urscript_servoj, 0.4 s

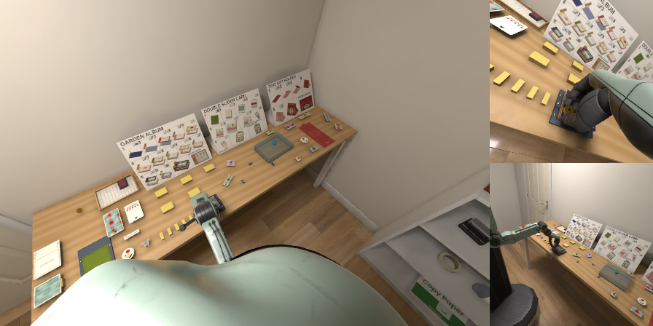R joints -62 -5 106 -2 -64 3, 288 421 60, 0 0 -100, 51 86 0, 15, tips 19 37 148, 32 72 150, 8 71 149, -13 52 67. Torso joints 754. Base. Head 33 52. Camera 93 41 928, 52 34 -79, 54 -84 0
servoj([-1.0834, -0.0841, 1.8519, -0.0338, -1.1226, 0.0567])
rq_move(222)
set_thumb([0.019, 0.037, 0.148])
set_index([0.032, 0.072, 0.150])
set_middle([0.008, 0.071, 0.149])
set_ring([-0.013, 0.052, 0.067])
set_torso([0.754])
set_base([0.000, 0.000, 0.0000])
set_head([0.5763, 0.9065])

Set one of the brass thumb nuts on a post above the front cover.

servoj([-1.2310, -0.0628, 1.8260, -0.3824, -1.2378, 0.6589])
rq_move(255)
set_thumb([0.021, 0.049, 0.145])
set_index([0.030, 0.065, 0.147])
set_middle([0.008, 0.067, 0.148])
set_base([0.000, 0.000, -0.0002])
